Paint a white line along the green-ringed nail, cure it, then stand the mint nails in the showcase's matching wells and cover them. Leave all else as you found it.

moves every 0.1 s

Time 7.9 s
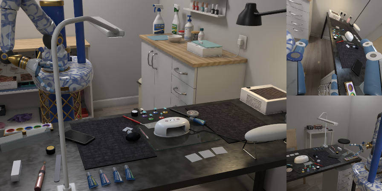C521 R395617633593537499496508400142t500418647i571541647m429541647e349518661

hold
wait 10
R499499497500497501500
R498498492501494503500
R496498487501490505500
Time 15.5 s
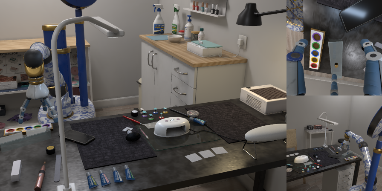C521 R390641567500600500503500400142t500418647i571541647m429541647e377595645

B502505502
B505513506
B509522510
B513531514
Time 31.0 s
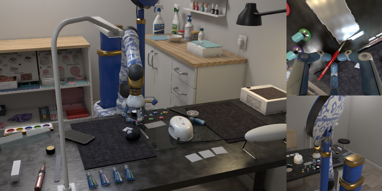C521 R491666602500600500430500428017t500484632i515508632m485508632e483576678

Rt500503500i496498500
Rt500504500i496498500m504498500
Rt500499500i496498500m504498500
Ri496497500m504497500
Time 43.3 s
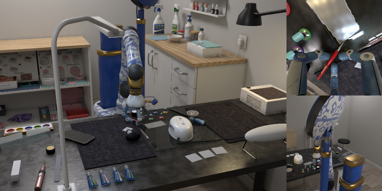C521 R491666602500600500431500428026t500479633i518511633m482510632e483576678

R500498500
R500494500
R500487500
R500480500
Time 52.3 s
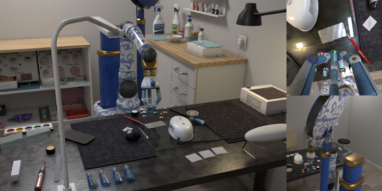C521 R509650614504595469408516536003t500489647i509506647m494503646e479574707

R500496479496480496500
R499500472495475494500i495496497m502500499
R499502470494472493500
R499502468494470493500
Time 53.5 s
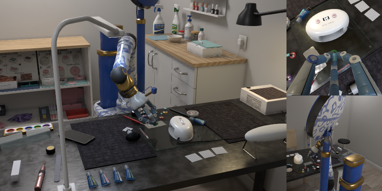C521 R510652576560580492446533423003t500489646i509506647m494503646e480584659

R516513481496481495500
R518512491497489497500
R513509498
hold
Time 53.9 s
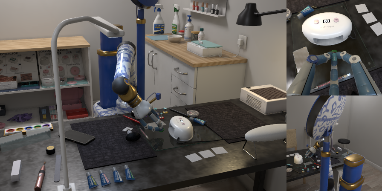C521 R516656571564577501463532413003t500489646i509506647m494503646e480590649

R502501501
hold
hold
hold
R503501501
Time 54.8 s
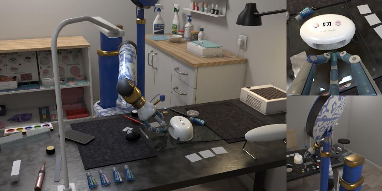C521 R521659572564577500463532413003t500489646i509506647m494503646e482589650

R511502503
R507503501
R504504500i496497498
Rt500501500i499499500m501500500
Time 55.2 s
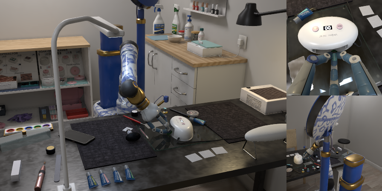C521 R525660572564577500463532413003t500489646i509506647m494503645e483589650

Rt500499500i501500500m499500500
Rt500498500i501501500m498501500
Ri502501499m497502500
Rt500497500m496502501
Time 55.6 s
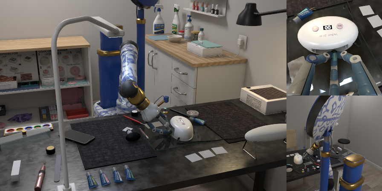C521 R525661572564577500463532413005t500488647i511507647m494503645e483589650

Rt500494500i505503500m492505501
Rt500495500i505502500m490506501
Ri504501500m490506501
Rm490506502
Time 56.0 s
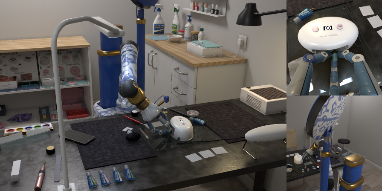C521 R525660573564577500463532413016t500482647i515509646m489506644e483589650

Rm490506503
Rm490506504
R499502500m490507504
Rm489507504
Rm489507504
hold
R497502499m488507504
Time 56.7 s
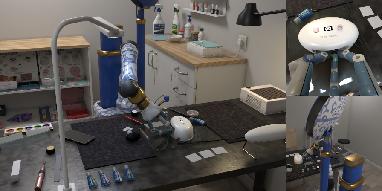C521 R525660573564577500463532413018t500482647i516509646m487508645e483589650

R493502499m488507505
R490502499
R489501498t500498500i502501500m486508504
R488499497501500498500t500492500i506504500m481511502
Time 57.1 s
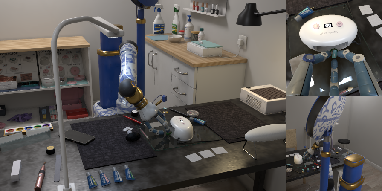C521 R522660572564577500463532413020t500482647i516509646m485509647e482589650

R488497498501500496500t500487500i511507500m475515501
R493495499500500493500t500483500i514509500m470518499
R500494499500500488500t500482500i516509500m466520497
R503493500501501484500i513507500m467519496
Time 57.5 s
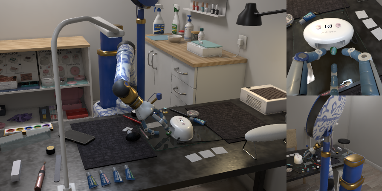C521 R520656572572570501467535413055t500464647i529517646m468518646e479590649

R504493500501501482500i508504500m471517496
R505494500501500483500
R505495499501500484500m481510498
R505498500501500486500m487507499
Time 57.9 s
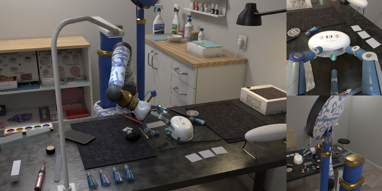C521 R522651572585552500475542413079t500457647i537521646m450529643e475591648

R505501500501500490500m493503501
R505502500500500493500m497501502
Rm501499503
Rm503498503
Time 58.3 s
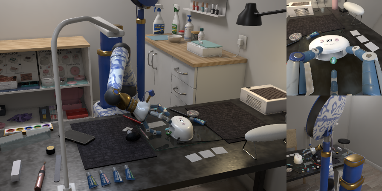C521 R523650572589546500478544413080t500457647i537521646m449529646e474592647

Rm505497502
R501502500m506496501
Rm507496501
Rm507496500
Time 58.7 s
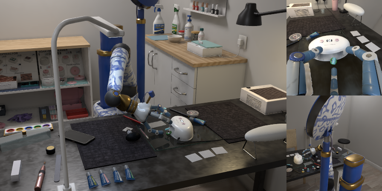C521 R524651572590545501478544413075t500457647i537521646m455526648e473592646

Rm506497499
R500500500m505498499
R503500500
R507501501500499500500
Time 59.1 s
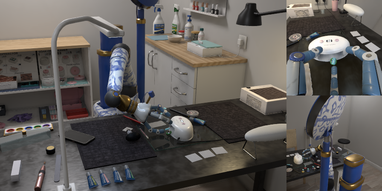C521 R524651572590544500479545413070t500457647i537521646m462522647e473592646

R509501502
R509501502
R508500501
R507500501
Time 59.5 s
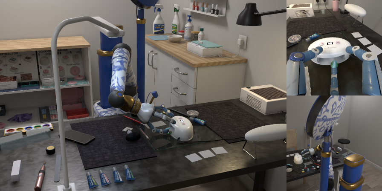C521 R528651573590544501480545413069t500457647i537521646m463522647e475592646

R507499501
R507499501
R507500501
R507500501m499500500
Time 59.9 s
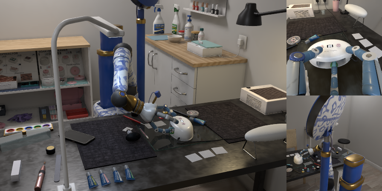C521 R531651573590544501480545413069t500457647i537521646m464521647e476592647

R507500501
R507500501
R507499502
R507499502
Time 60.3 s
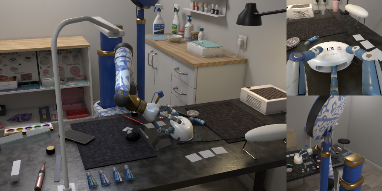C521 R534651574590544501480545413069t500457647i537521646m463521647e477591647

R505500501
R503500500
R499500500
R495500499
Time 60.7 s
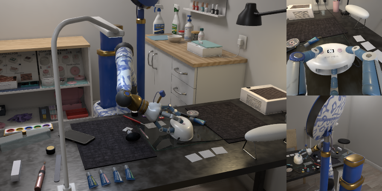C521 R535651574590544501480545413069t500457647i537521646m463521647e477591647

R491501498
R488500498
R485499498
R484498498
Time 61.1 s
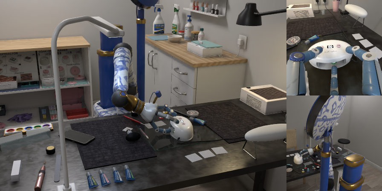C521 R531651573590544501479545413069t500457647i537521646m463521647e475592647

R485498497
R488497498
R493498499
hold
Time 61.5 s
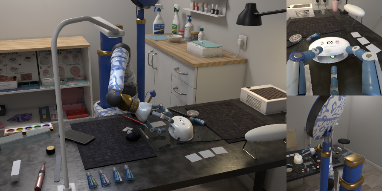C521 R525650572590544501479544413069t500457647i537521646m463521647e474592646

hold
hold
hold
R500496501501501501500
R501490502501504503500
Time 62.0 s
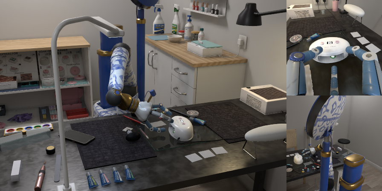C521 R525649572589545500478545414069t500457647i537521646m463521647e474592647

R502482503500507505500
R504476504500510507500
R508472506501513509500
R512474508502514511500
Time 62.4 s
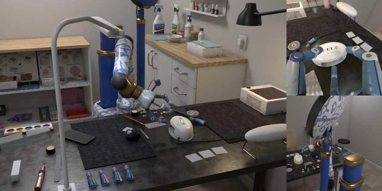C521 R527639574583555487459542419069t500457647i537521646m463522647e477584658

R521484511503513513500
R531494513503512514500
R536500514503511513500
R534503514503509512500
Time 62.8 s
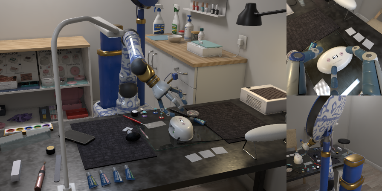C521 R540637579568570477439537430069t500457647i537521646m463522647e483578671

R527506510502506508500
R519508506501503504500
R509509503500501502500
R503507501
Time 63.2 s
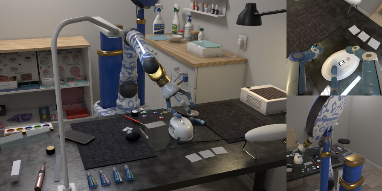C521 R547641581562574475434533433069t500457647i537521646m463522647e486578673

R500505500
R500504500
R500503500
hold
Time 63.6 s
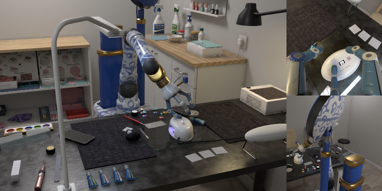C521 R547642581562574475433533433068t500457647i537521646m465520646e486578673

R500497500
R500493500m497502501
R500491499m496502500
R500491499m499501500
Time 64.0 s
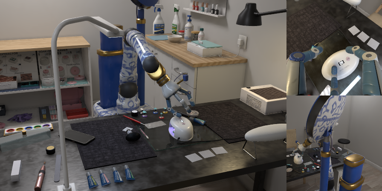C521 R547639581562574475433533433070t500457647i537521646m462522647e486578673

R500495500
Rm501499500
R500499500
hold
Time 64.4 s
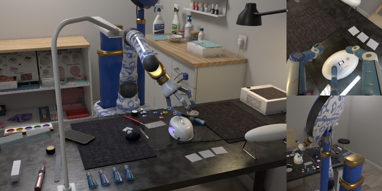C521 R547638581562574475434533433070t500457647i537521646m462522647e486578674

hold
hold
R494499500500503500500
R487498500500506500500
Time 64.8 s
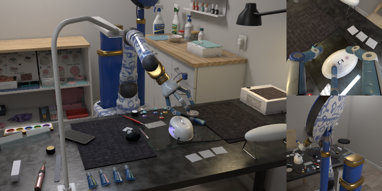C521 R545638581562574473432533435069t500457647i537521646m463521647e486577674

R475497500500510500500
R465496500500513499500
R463498502497512495500
R468503503495510491500
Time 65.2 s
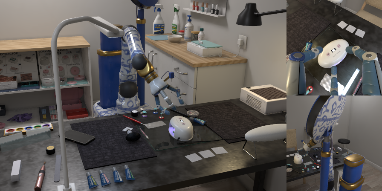C521 R533637581559571463424535445069t500457647i537521646m463521647e482575683

R478508504493506488500
R486510504491502486500
R490511504489500485500
R491512504489499485500
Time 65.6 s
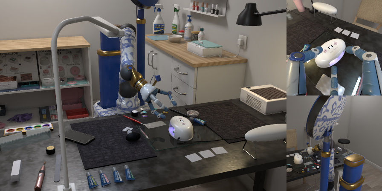C521 R526641583572549451430544443069t500457647i537521646m463521647e480574687

R493513502491496486500
R496514500493493488500
R500514498495489493500
R503514497498486497500
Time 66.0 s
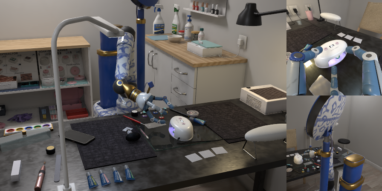C521 R525646583582535454443547433069t500457647i537521646m463521647e479576677

R503511497500488499500
R502506499500493500500
R501502500500496500500
hold
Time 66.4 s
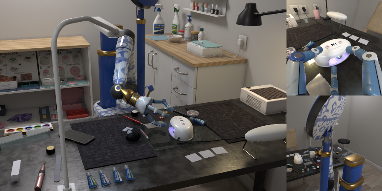C521 R526649583587534465452547426069t500457647i537521646m463521647e479579669

hold
R500500501
hold
hold
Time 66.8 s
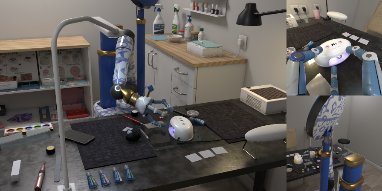C521 R526649583587534465452547426069t500457647i537521646m463521647e479579669

hold
hold
hold
R501500500
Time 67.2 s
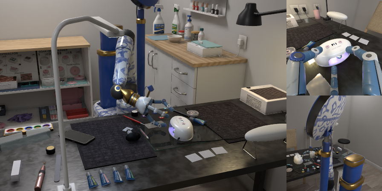C521 R526649583587534465452547426069t500457647i537521646m463521647e479579669

hold
R501499500
hold
hold
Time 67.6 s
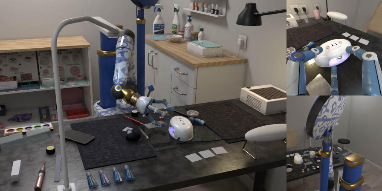C521 R526649583587534465452547426069t500457647i537521646m463521647e479579669

hold
hold
hold
hold
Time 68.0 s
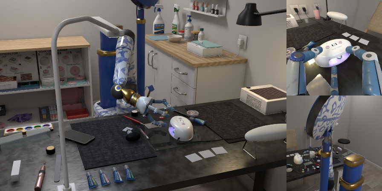C521 R526649583587534465452547426069t500457647i537521646m463521647e479579669

hold
hold
hold
hold
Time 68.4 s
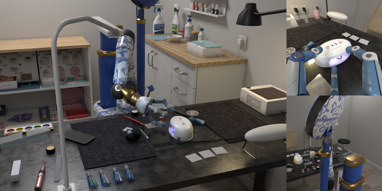C521 R526649583587534465452547426069t500457647i537521646m463521647e479579669

hold
hold
hold
hold
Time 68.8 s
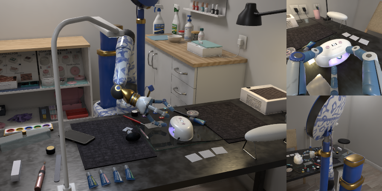C521 R526649583587534465452547426069t500457647i537521646m463521647e479579669

hold
hold
hold
hold
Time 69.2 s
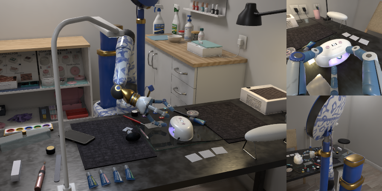C521 R526649583587534465452547426069t500457647i537521646m463521647e479579669

hold
hold
hold
hold
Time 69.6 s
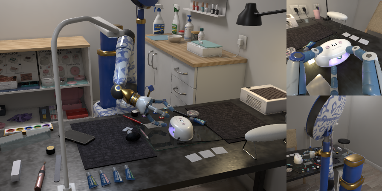C521 R526649583587534465452547426069t500457647i537521646m463521647e479579669

hold
hold
hold
hold
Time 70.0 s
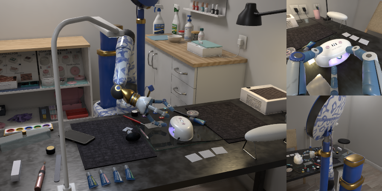C521 R526649583587534465452547426069t500457647i537521646m463521647e479579669

hold
hold
hold
hold
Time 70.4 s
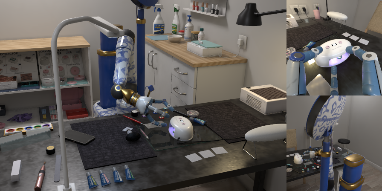C521 R526649583587534465452547426069t500457647i537521646m463521647e479579669

hold
hold
hold
hold
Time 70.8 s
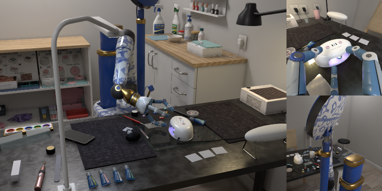C521 R526649583587534465452547426069t500457647i537521646m463521647e479579669

hold
hold
hold
hold
